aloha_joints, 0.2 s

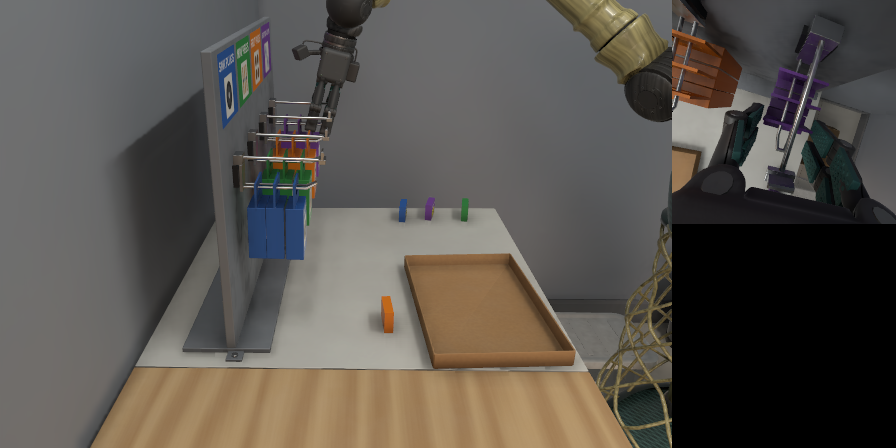R joints 156 44 9 97 -62 -60 54, 750 -549 235, 20 -17 -97, -58 -81 2, 62. Torso joints 555. Camera 1418 489 522, -52 -76 -38, -83 56 -1
[2.730, 0.769, 0.160, 1.690, -1.083, -1.043, 0.935, 0.55, 0.555]

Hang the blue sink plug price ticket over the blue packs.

[2.756, 0.767, 0.148, 1.720, -1.086, -1.041, 0.950, 0.55, 0.555]
